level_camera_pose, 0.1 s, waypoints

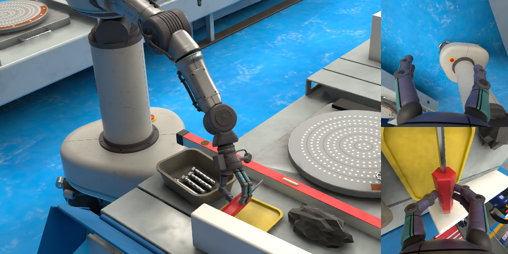R 51 763 980, 16 80 -58, 75 -48 -45, 18, tips 0 -14 95, 8 16 97, -8 15 96. L -11 584 1759, 0 100 0, 3 0 -100, 83, tips 0 50 96, 8 -49 97, -8 -49 97. Camera 877, -3 51 86, 100 6 0
R513691495516580442575452455018t500500500i500500500m500500500 L497646690500600500503500400083t500500500i500500500m500500500

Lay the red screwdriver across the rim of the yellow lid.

R513695495516581444578454457004t500518490i500484494m500485494
